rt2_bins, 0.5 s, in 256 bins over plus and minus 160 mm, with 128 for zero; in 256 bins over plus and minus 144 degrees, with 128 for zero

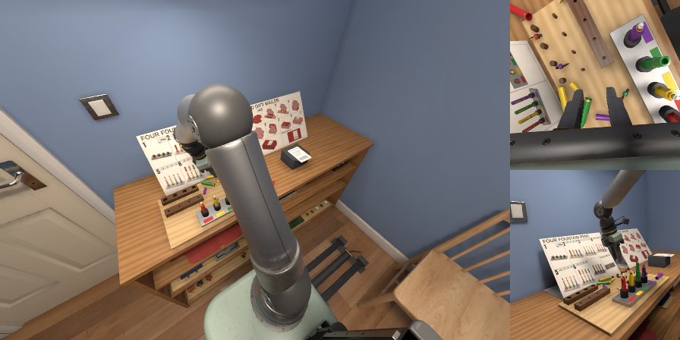R 534 -25 148, -3 -31 -95, -92 39 -9, 29. Base. Camera 1 107 690, 59 -37 -71, -53 -85 0

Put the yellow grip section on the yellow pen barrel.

0 163 125 74 118 136 153 203 128 128 128
